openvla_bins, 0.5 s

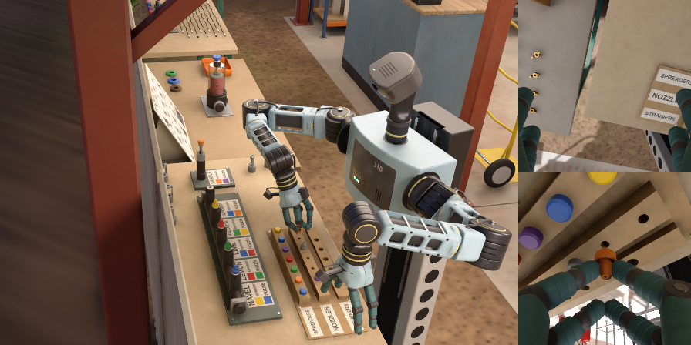R 129 157 1838, 33 88 34, 46 -46 76, 6, tips 19 -11 131, 19 12 131, -19 6 129, -19 -6 128. L 191 285 1339, -4 84 54, -45 -50 74, 112, tips 19 66 131, 19 -66 131, -19 -66 131, -19 66 131. Base. Camera 2076, 5 -84 -54

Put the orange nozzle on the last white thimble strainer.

60 83 140 124 182 163 0 128 132 126 128 121 124 128 122 125 128 134 126 128 128 128 128 128 128 255 128 128 128 128 128 128 128 128 128 128 128 128 128 128 128
